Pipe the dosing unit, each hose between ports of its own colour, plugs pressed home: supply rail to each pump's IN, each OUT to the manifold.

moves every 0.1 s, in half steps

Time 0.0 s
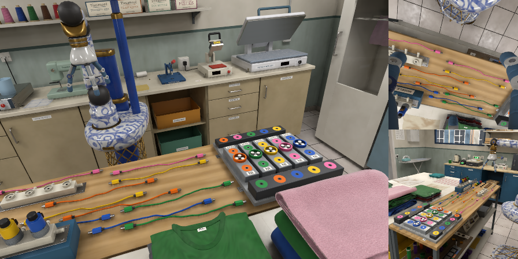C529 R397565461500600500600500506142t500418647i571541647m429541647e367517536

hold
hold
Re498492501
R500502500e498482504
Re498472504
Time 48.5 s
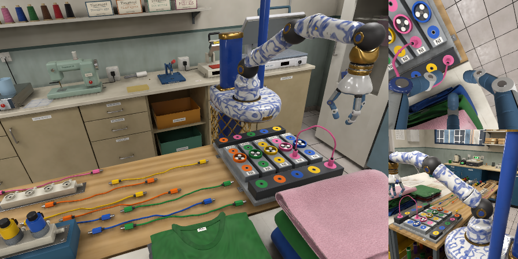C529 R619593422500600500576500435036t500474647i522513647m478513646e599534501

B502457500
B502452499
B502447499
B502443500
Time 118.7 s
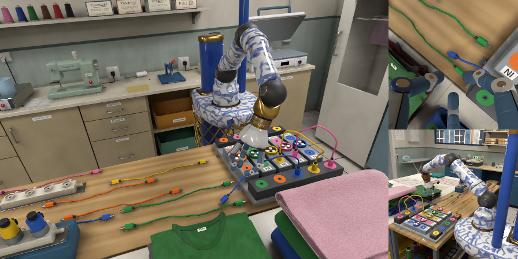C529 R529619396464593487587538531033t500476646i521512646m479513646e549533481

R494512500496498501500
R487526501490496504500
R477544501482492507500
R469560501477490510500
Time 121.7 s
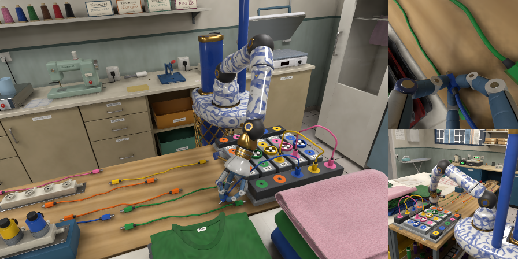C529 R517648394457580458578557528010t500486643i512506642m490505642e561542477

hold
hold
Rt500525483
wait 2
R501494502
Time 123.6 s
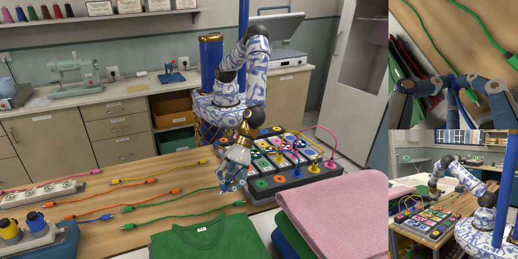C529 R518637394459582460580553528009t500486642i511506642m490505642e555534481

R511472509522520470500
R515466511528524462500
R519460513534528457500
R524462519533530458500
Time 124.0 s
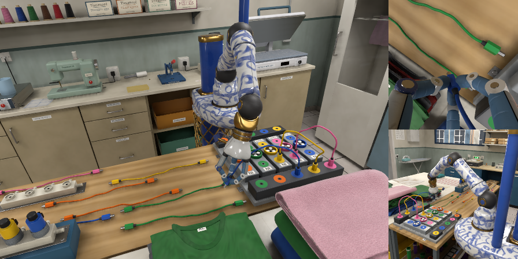C529 R521631397476595482594528521009t500486642i511506642m490505642e539532480

R531468526526534466500
R541474541516540476500
R553482555507548483500
R559486562502550490500
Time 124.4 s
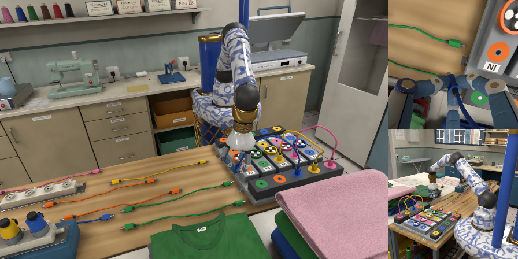C529 R529625406492600498600508495009t500486642i511506642m490505642e537530482

R562488565499552493500
R562490565500552494500
R562490565500552494500
R562490565500552494500
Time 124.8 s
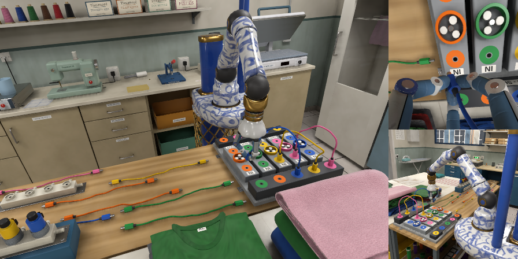C529 R543623419496600499591503459009t500486642i511506642m490505642e543521491

R562488568500552494500
R561490564500554494500
R563492557502554496500
R566494549502556499500t500524484i467483469m532483470
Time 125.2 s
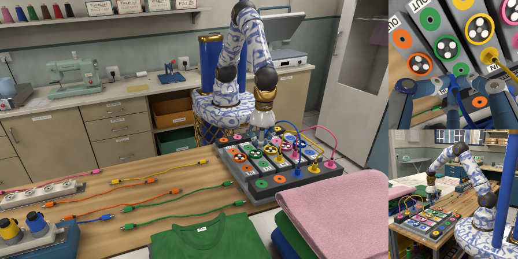C529 R556621433500600499569500427009t500486642i511506642m490505642e549514500

R568496539502558499500
R569498533502560499500
R570500529500560500500
R575500528500560500500
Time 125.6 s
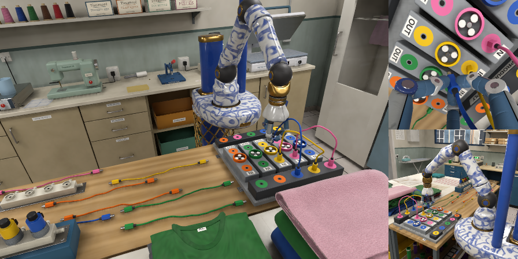C529 R570621440500600500533500405009t500486642i511506642m490506642e556512506

R579500527500560500500
R580500526500560500500e547504520
R583500526500560500500e548506522
R582500524499560498500e547510520
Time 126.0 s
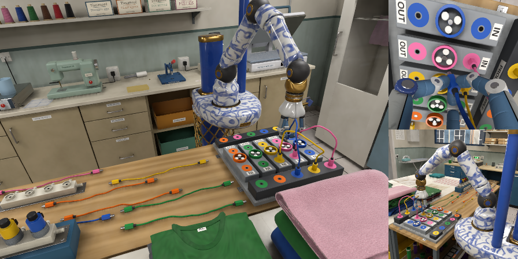C529 R587621446499600500490500401009t500486642i511506642m490506642e565513510

R573500516497558503500e547512517
R561502506491556508500
R550504494486556512500
R539506484482554516500
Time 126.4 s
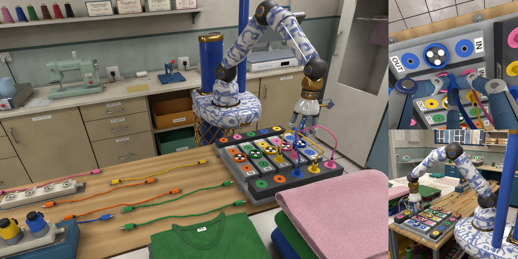C529 R600621447494600496451493413009t500486642i511506642m490506642e576516514

R534506478480554517500
R533508480479550516500
R530512482479544513500
R521522487484532509500
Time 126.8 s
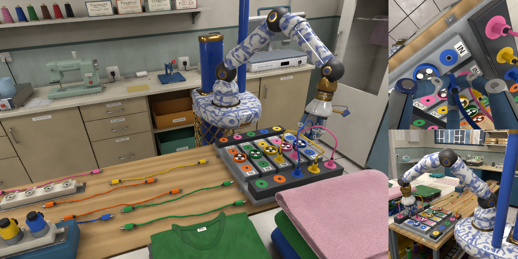C529 R607623443480597487425476438009t500486642i511506642m490506642e589524516

R509530492488518505500
R502532496
R500524500498502501500
R500514500
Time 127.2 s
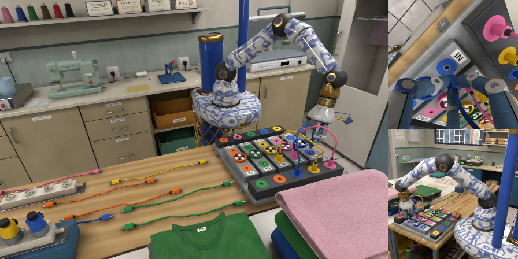C529 R608629442476596484421471446009t500486642i511506642m490506642e593529516

R500506500
hold
hold
hold
R500502500
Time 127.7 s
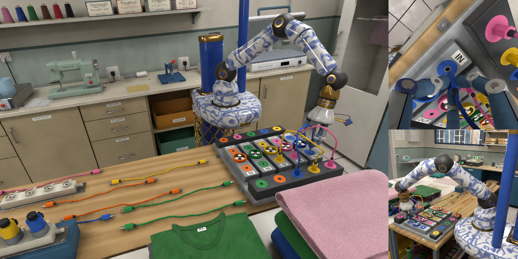C529 R608630442476596484421471446009t500486642i511506642m490506642e594529516

R500506500
R497512500
R497516500
R497516500
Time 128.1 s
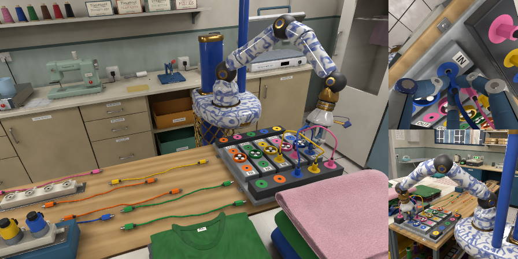C529 R608633442476596484421471446009t500486642i511506642m490506642e594530516

R500514500
R500510500
R499508498
hold
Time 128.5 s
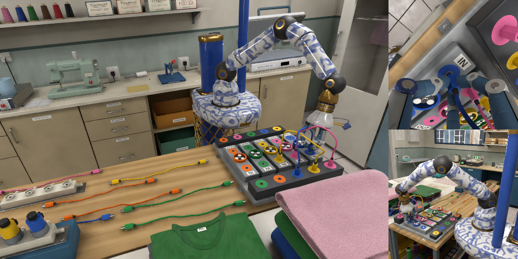C529 R608634442476596484421471446009t500486642i511506642m490506642e595531515

hold
R498506501
R498510501
R497514500
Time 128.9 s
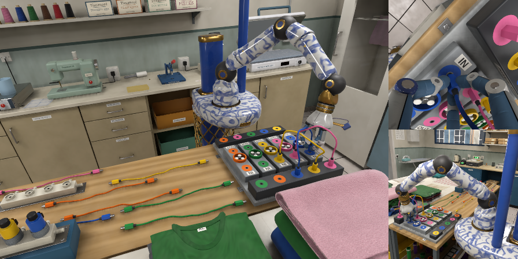C529 R608635442476596484421471446009t500486642i511506642m490506642e595531515

R499518498
R499522498
R499526498
R497530500t500524484i469482472m531482471
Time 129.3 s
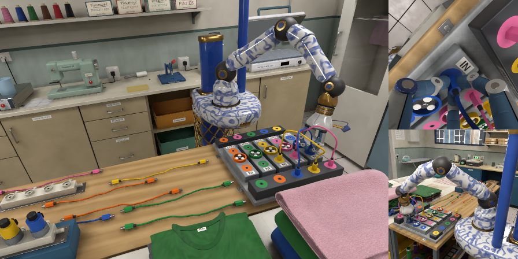C529 R608637442476596484421471446009t500487642i511506642m490506642e596533514

R497528500
R497530500
R497530500
R496530498503500500500
R496530498
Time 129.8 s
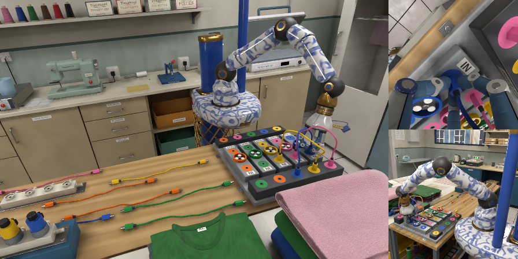C529 R608637442477596483421471446009t500488641i511507641m490507641e596533514

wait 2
R496526498
R496520498
R496514498
R496506498
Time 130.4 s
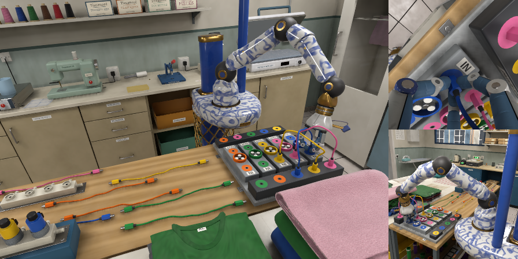C529 R608637442477596484421472446009t500488641i511507641m490507641e596533514

R497502500
R497500500
R497500500
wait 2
Rt500513493i482490489m518490489
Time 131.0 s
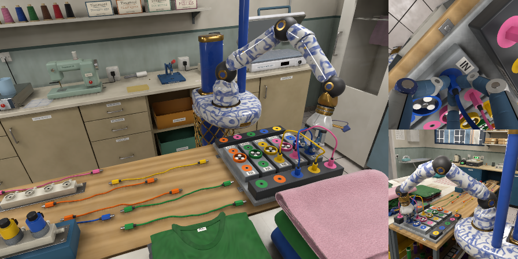C529 R608637442477596484421472446009t500487642i512506642m490506641e595532514

Rt500501500i499500500m501500500
Rt500499500i501500500m499500500
Rt500499499i501500499m499500499
Rt500499499i501501499m499501499
hold
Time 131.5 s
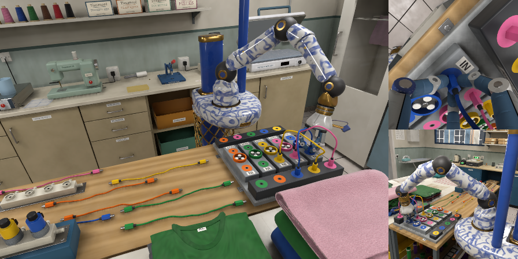C529 R608637442476596484421472446015t500484642i514507642m488507642e595532514

Rt500499500
hold
R500496500
R501488502
R507476505
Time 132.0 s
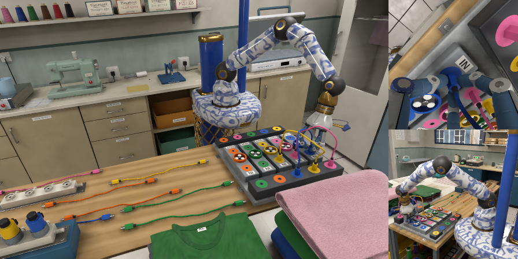C529 R608635442476596484421472446016t500483642i515508642m488508641e595532515

R511464506502500499500t500501500
R518456511503500495500t500502500
R523454514508500488500t500498502i502501502m496502502
R527458519513500481500t500494503i505503503m493504503
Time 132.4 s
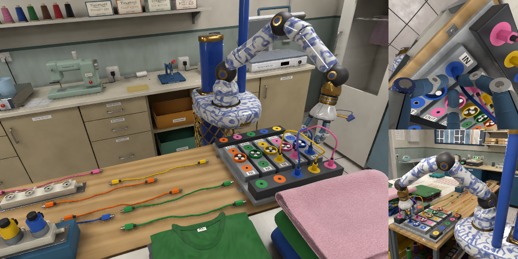C529 R612627445482598488419478445019t500482643i516509643m486509642e592527516

R530462522516500476500t500493503i506504503m492504504
R530458519516500476500t500494502i505503502m494503503
R526446517514500480500t500496502i503502502m496502502
R519432513511500485500
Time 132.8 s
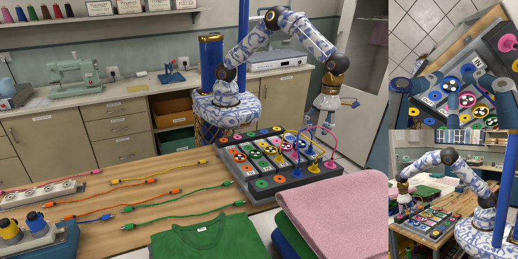C529 R618617449497600498418497443033t500475646i521512646m479512646e585521515

R509418508506500492500i501501501
R504410502t500499500
R500410500502500499500
R500424500
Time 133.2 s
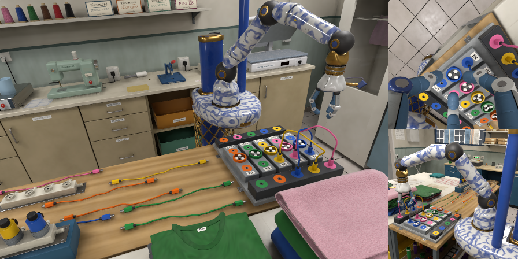C529 R619598450500600500418500443035t500474647i522513646m478513646e579516518

R499446498
R500470497
R500488500i501500500
R500498500
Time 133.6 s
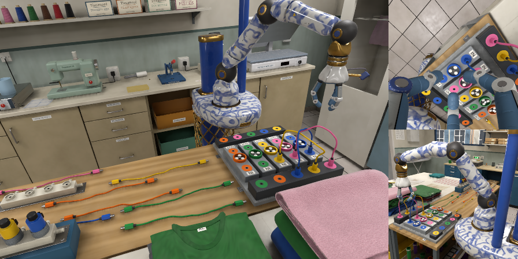C529 R619593450500600500418500443035t500474647i522513646m478513646e578515518

hold
hold
B500497500
B500490500
B500479500
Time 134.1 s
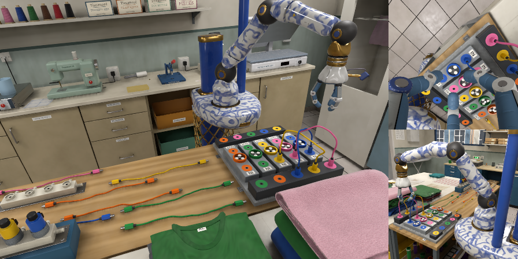C529 R618593449500600500418500443036t500474647i523513646m478513646e576515518

B500467501
B500457501
B500450501
B500444501
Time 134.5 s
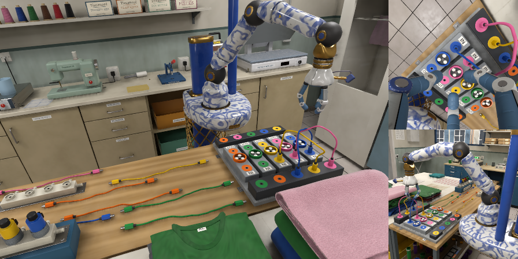C529 R602593445500600500418500443036t500474647i523513646m478513646e560515513

B501441502
B501440502
B500442501
B500445501
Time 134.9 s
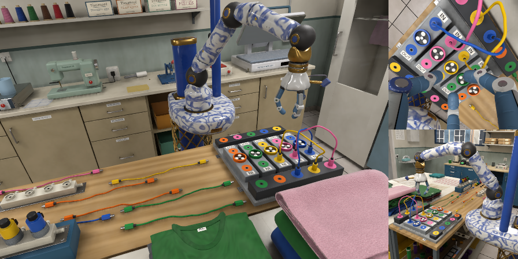C529 R579593438500600500418500443036t500474647i523513646m478513646e537515506

B500452501
B500460501
B500471500
B500482500
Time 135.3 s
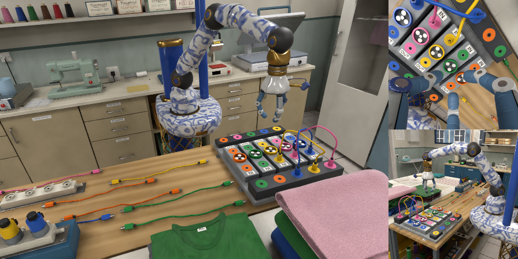C529 R562593434500600500418500443036t500474647i523513646m478513646e520515502

B500492500
hold
hold
hold
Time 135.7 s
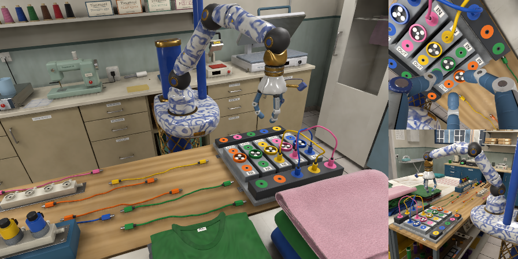C529 R561593433500600500418500443036t500474647i523513646m478513646e519515501

hold
R483504499500494500500t500503500i497499500m502499500
R465512499500484497500t500507498i491495497m508495497
R434520497500472494500t500502500i499499500m501499500
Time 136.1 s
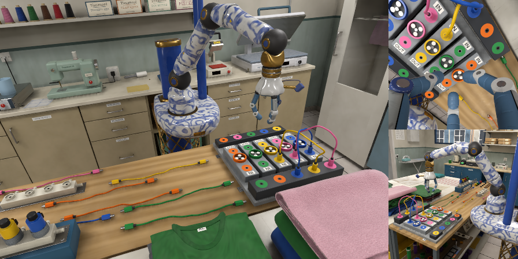C529 R557594433501600500421501439029t500477646i520511646m481511646e516514501

R412528497500462494500t500506498i492495497m507496497
R398532496500456494500t500499501i502501502m497502502
R393534495500454494500t500498501
R390534495500452494500i504503502m496502502
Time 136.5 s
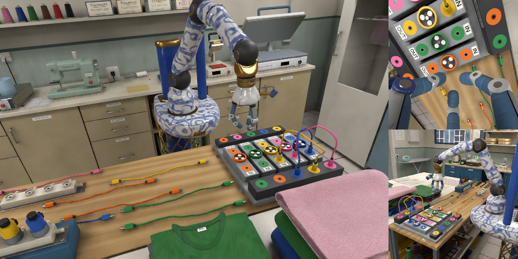C529 R537601432505600501443504418026t500478646i518510646m482511646e505509501

R391534494499452493500
R393534495499452493500i501501500
R393534495498454494500
R390534495498454494500
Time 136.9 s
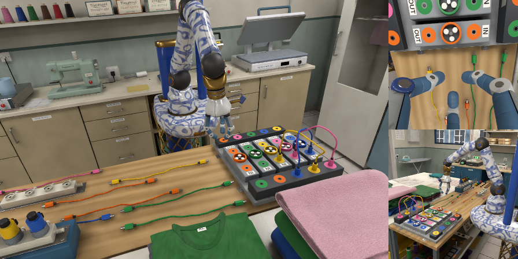C529 R515608431510599503474505404030t500477647i520512647m480511647e496506499

R391536494496452493500
R391536494496452493500
R393536495495452494500
R391536497495452494500
